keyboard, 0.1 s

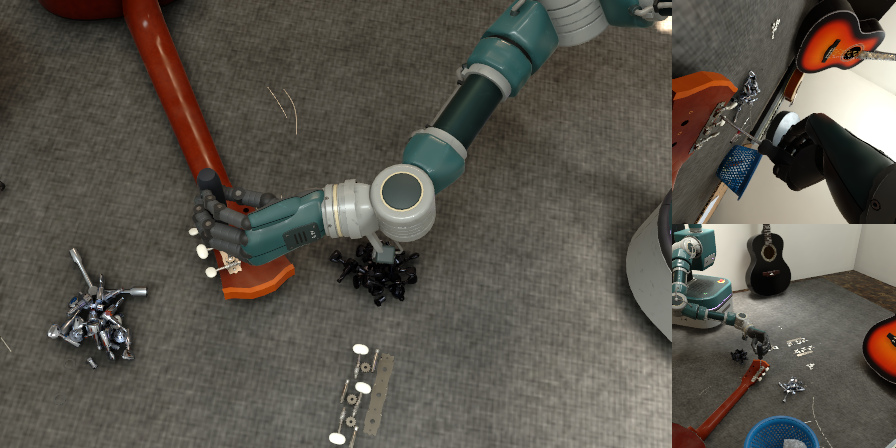R -72 839 457, -78 25 57, -58 4 -82, 18, tips 12 29 124, 20 62 125, 4 62 126, -12 61 121, -28 58 109. Camera 1004, 7 88 46, 100 -8 0

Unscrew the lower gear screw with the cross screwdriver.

> q2 x15
